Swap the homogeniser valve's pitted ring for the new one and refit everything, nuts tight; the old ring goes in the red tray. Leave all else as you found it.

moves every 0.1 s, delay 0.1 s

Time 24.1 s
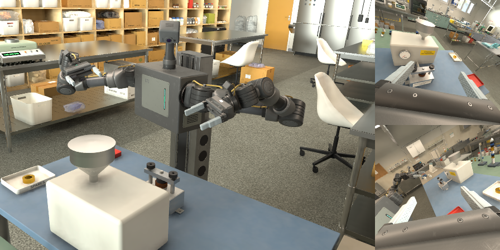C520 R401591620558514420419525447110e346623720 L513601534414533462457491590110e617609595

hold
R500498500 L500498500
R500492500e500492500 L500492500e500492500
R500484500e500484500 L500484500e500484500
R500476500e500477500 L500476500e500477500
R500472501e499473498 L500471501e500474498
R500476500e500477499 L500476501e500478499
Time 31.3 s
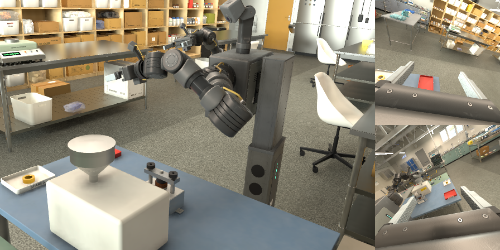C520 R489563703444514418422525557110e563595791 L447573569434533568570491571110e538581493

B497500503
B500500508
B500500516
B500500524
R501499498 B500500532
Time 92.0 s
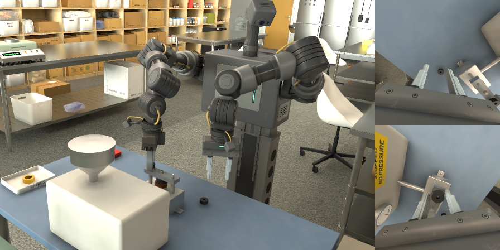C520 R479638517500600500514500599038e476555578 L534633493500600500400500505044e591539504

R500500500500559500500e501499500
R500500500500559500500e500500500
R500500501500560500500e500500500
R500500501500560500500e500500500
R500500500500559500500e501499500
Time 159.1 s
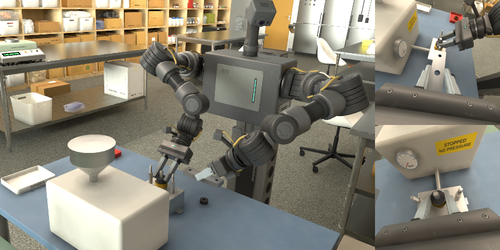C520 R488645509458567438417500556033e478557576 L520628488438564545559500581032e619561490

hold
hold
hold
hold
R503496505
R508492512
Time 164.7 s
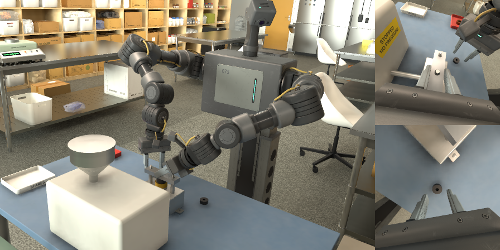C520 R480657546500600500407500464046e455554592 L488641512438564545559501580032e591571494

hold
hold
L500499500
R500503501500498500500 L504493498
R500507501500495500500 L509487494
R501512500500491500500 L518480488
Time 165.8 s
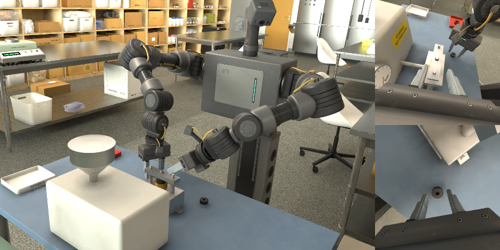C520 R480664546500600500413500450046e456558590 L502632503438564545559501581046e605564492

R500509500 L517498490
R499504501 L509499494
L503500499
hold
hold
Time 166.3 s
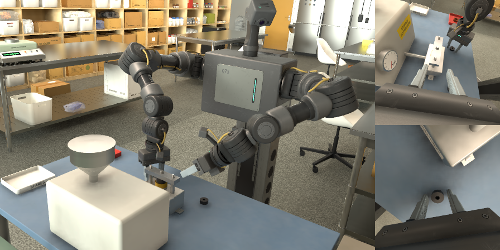C520 R480668546500600500414500449046e456561589 L510631498438564545559501580046e612563491

R500500500500500500474
hold
hold
hold
hold
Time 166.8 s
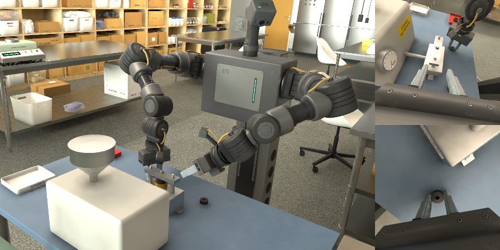C520 R480668546500600500414500449028e456561589 L510631498438564545559501580046e612563491

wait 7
R499495500500497500500 L503500499500497499500
R499490500500493500500 L506500498499494498500
R500482500500488500500e498492504 L511501497499489496500
R501477500500484500500 L515501496498486495500
R501472500500482500500 L518502496498483494500
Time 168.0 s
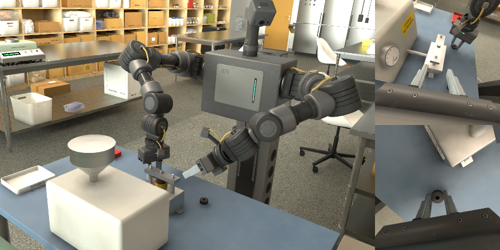C520 R480665546500600500418500442028e456559590 L512632497436566539553500585046e615561491

R500470500500481500500 L519502495498482493500
R501470501500480500500 L520503495498481493500
R500471500500480500500 L519502494498482493500
R499471500500480500500 L518503495499481492500
R500471500501480500500 L517503496500482492500
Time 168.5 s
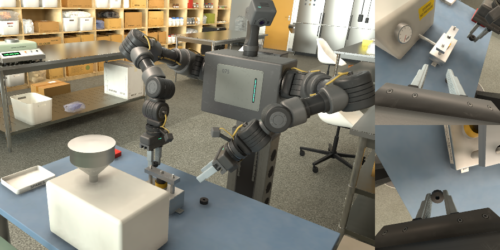C520 R480651546500600500442499419028e456548594 L522633495435574518525499597046e625557491

R500472499501480500500 L516503497500481493500e504489503
R500474497500480500500 L515503497501482493500e501488503
R500478495500480500500 L514504498502482493500e497489503
R500481492500480499500 L512504499503482493500e493489503
R499485490500480499500 L510505500503481493500
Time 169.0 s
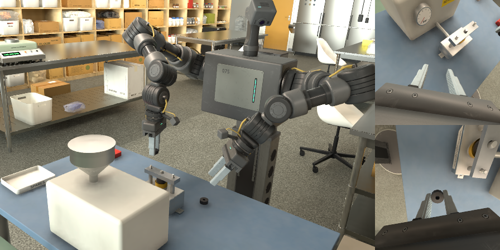C520 R480638545499600500473500404028e460538596 L530634493443582499493496600046e627552492

R499487487500480500500 L509505500504481493500
R499491485500480501500 L508505501505481493500
R500493483500480500500 L508504502506482494500
R500496482500480500500 L507505503506482494500
R499497480500480500500 L506505502506482494500
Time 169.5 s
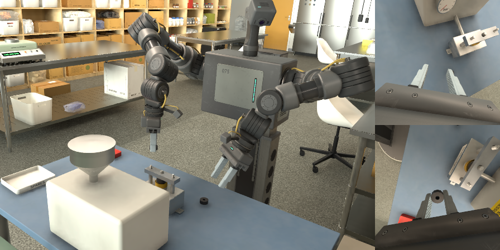C520 R480632539500600500507500400028e466534594 L534637493454588489462491592046e621548494

R499499479500480500500 L505505503506482494500
R499500479499480500500 L506505503506482494500
R500501479499480500500 L506505503506482494500
R499500479500480500500 L506505503506482494500
R500501478500481500500 L506505503506482494500e484495504
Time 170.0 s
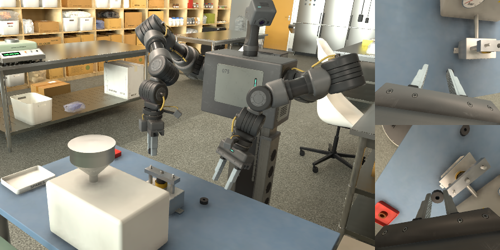C520 R479631528500600500540500408028e473535588 L537639494467593486435488575046e614547495

R500501478500482500500 L506505503506482494500
R500503481499485500500 L506504503506482494500
R499503485499488501500 L506504504506482493500
R499503491500493501500 L506504504506482494500
R500501495500496500500 L506504504506482494500
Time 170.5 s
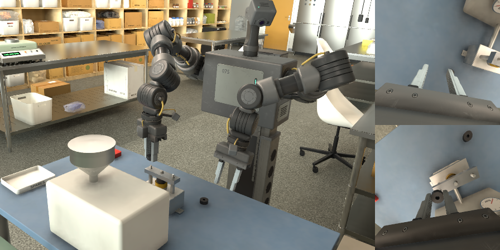C520 R479632519500600500564500423028e481539582 L540642496481597488414489550046e607545496

L507505504506482494500
L506505505506482494500
L505504505506482494500
R499500500 L505504504505483494500
L505504503504487495500
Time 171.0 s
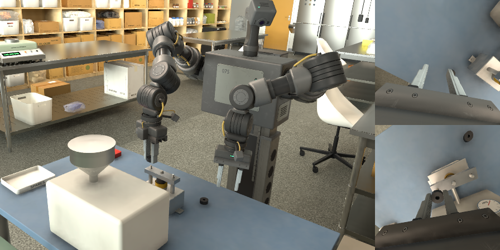C520 R479633517500600500567500426028e483539581 L543644498495600495402495517046e601547496

L504503503503490496500e495500501
L503501502502493498500e497499501
L501500501501496499500
hold
hold
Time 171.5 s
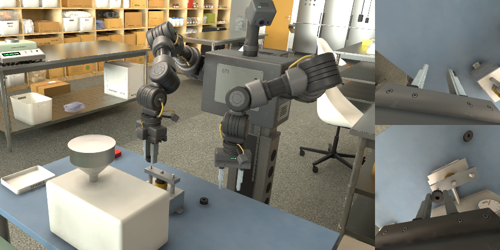C520 R479633517500600500567500425028e483539580 L545645499500600499400500503046e600548497

hold
hold
R501504501
R501508501
R501511501
R500509500
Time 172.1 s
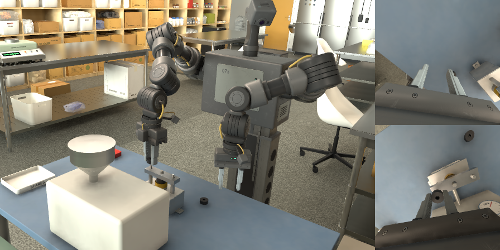C520 R479635517500600500567500425028e483540580 L545645499500600499400500503046e600548497

R500508500
R500507500
R501505500
hold
R500502500
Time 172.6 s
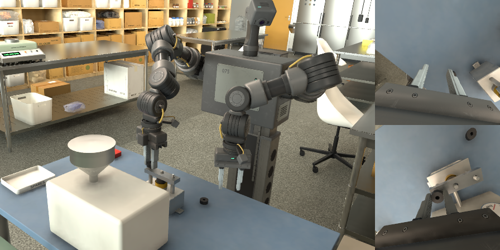C520 R479638517500600500567500425028e482542579 L545645499500600499400500503046e600548497

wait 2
R500502500500522500500
R500502500500545500500 L500500500
R500502500500559500500
R500502500500560500500e490517498
R500502500500560500500
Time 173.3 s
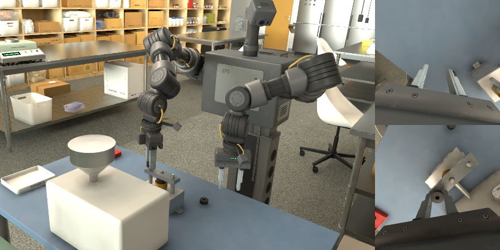C520 R479638517500600500526500403028e480545579 L545645499500600499400500503046e600548497

R500502500500559500500
R500502500500560500500 L500500500
R500502500500561500500
R500502500500561500500
R500502500500560500500
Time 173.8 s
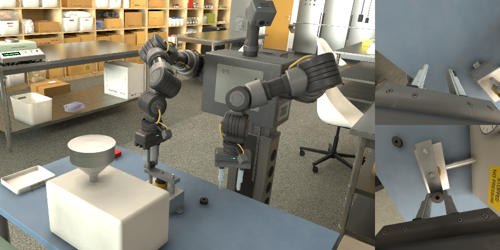C520 R479638518500600500432500427028e477552578 L545645499500600499400500503046e600548497

R500502500500560500500e498506499
R500502500500560500500e499501500
R500502500500560500500e500499500
R500502500500560500500e500500500
R500502500500561500500e500501500
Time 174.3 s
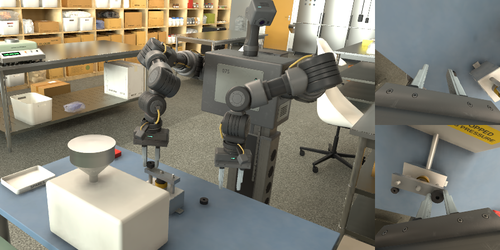C520 R480638518500600500402500518028e476555578 L545645499500600499400500503046e600548497

R500502500500560500500e499502500
R500502500500561500500e499502500
R500502500500561500500e500499500
R500502500500561500500e501500499
R500502500500560500500e500500500
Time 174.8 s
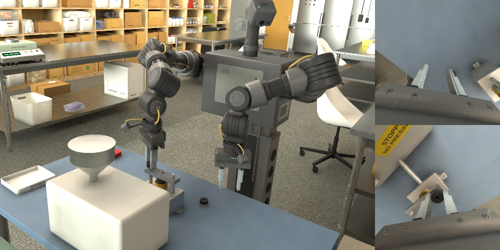C520 R480638518500600500464500593028e475555578 L545645499500600499400500503046e600548497

R500502500500560500500e500502499
R500502500500560500500e500502499
R500502500500561500500e500501499
R500502500500561500500e500500500
R500502500500560500500e500502499
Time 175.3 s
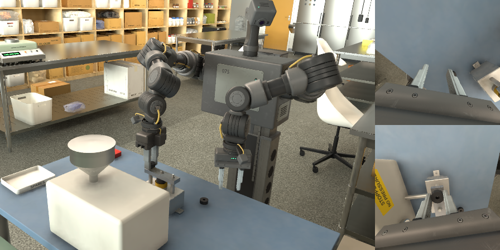C520 R480638517500600500560500580028e476555578 L545645499500600499400500503046e600548497

R500502500500560500500e499502500
R500502500500561500500e500502499
R500502500500560500500e500500500
R500502500500560500500
R500502500500560500500e498507499
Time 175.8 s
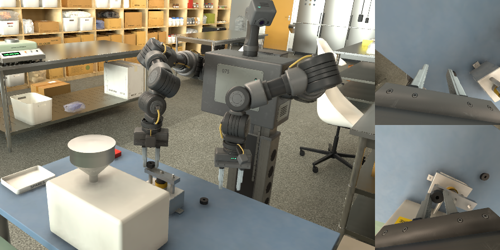C520 R479638517500600500600500492028e475555578 L545645499500600499400500503046e600548497

R500502500500561500500e499506499
R500502500500557500500
R500502500500538500500
hold
hold
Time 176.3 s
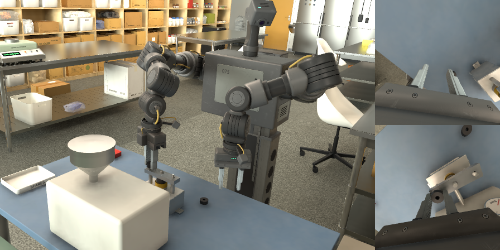C520 R479638517500600500555500417028e475558578 L545645499500600499400500503046e600548497

hold
R500500500
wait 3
R500500500500500500510
hold
hold
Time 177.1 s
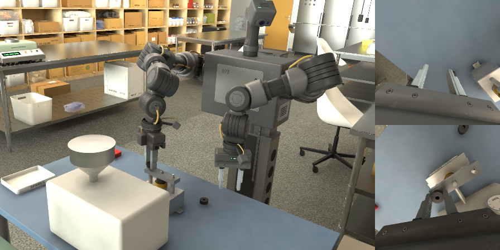C520 R479638517500600500553500415029e475558578 L545645499500600499400500503046e600548497

hold
R500500500500492500500
R500501500500472500500
R500501500500452500500
R500501501500443500500
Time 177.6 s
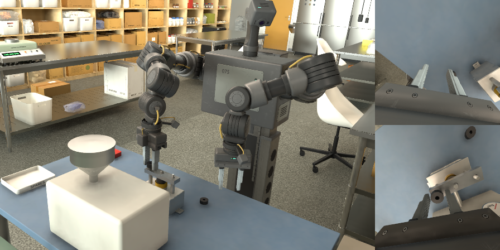C520 R479639517500600500571500430038e475557578 L545645499500600499400500503046e600548497

R500500501500441500500e505484502
R500500501500440500500
R500499500500440500500
R501499500500441500500
R500500500500440500500e504494500
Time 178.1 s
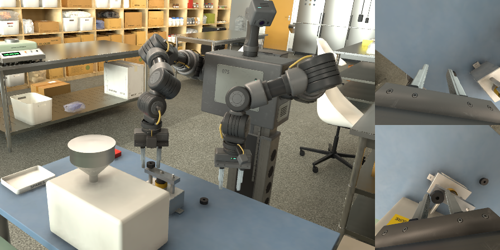C520 R479639517500600500598500522038e477551579 L545645499500600499400500503046e600548497

R500500500500440500500e501498500
R500500500500441500500e499501500
R500499500500441500500e499500501
R500500500500440500500e500501500
R500499500500440500500e500500500
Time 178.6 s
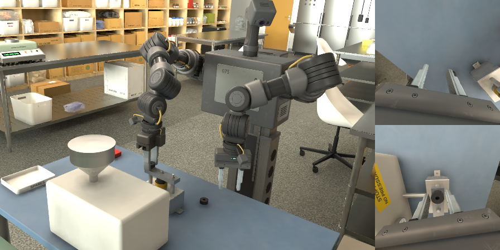C520 R480639517500600500533500594038e478550579 L545645499500600499400500503046e600548497

R500500500500440500500e501499500
R500500500500440500500e500499501
R500500501500441500500e500500500
R500499500500441500500e499500501
R500499500500441500500e499500501
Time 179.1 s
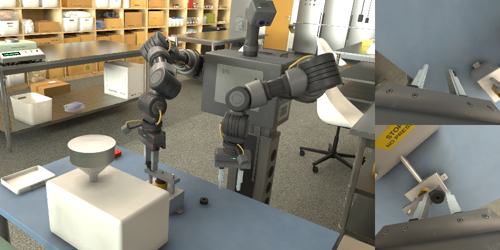C520 R480638517500600500437500578038e478549579 L545645499500600499400500503046e600548497

R500500500500441500500e499500501
R500500500500440500500e500500500
R500500500500440500500e500500500
R500499500500441500500e500500500
R500499500500440500500e500499501
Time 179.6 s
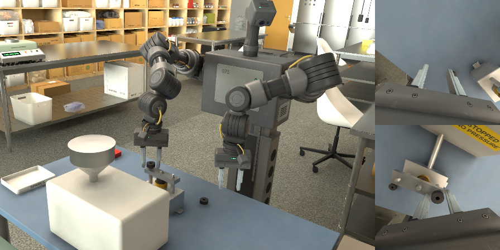C520 R480638517500600500402500479038e478549579 L545645499500600499400500503046e600548497

R500500500500440500500e500499501
R500500501500440500500e499500500
R500500501500441500500e499500500
R500500500500441500500e500499500
R500500500500440500500
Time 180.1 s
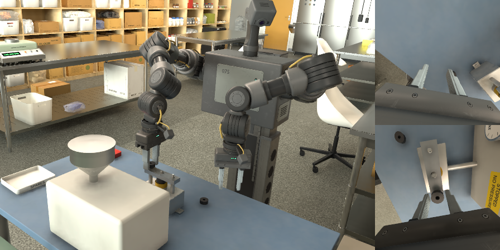C520 R479638517500600500456500410038e478549579 L545645499500600499400500503046e600548497

R500499500500440500500
R500499501501440500500
R500499500500441500500
R501500500500448500500
R500500500500470500500
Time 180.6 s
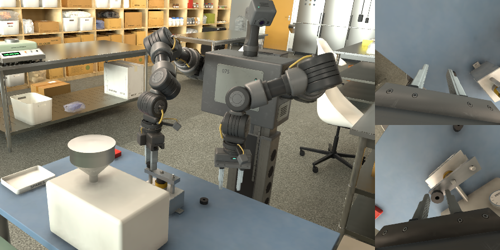C520 R480638517500600500553500415038e481544579 L545645499500600499400500503046e600548497

hold
hold
R500499500500501500481
hold
hold
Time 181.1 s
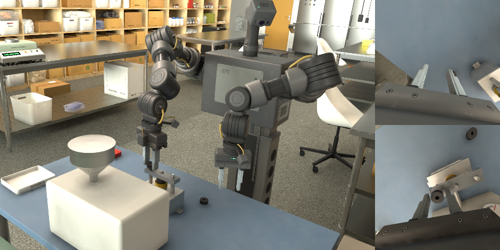C520 R479638517500600500567500425033e482543579 L545645499500600499400500503046e600548497

hold
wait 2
R500500500500522500500
R500500500500544500500
R500500500500558500500
R501500500499560500500
